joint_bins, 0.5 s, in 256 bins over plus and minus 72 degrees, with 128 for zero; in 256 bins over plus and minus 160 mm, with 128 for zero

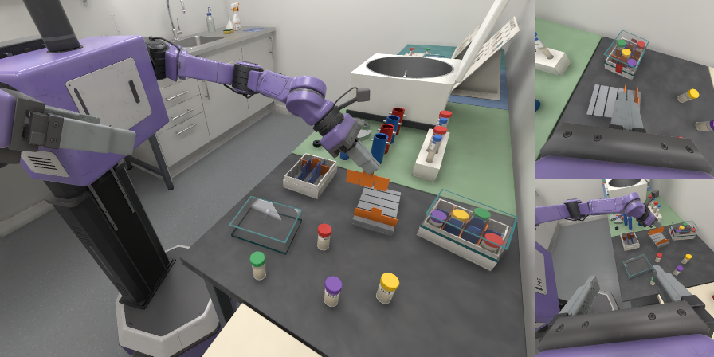R joints 144 108 74 135 105 89 -54, 350 -247 337, 36 74 -57, 91 -40 6, 94. L joints 73 21 109 77 18 72 27, 717 37 136, 74 -17 -65, -23 -97 0, 1. Torso joints 714. Camera 643 -481 482, -25 76 -61, 96 26 -6

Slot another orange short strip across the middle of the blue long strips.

128 128 128 128 128 128 128 255 118 168 131 179 130 131 133 0 128
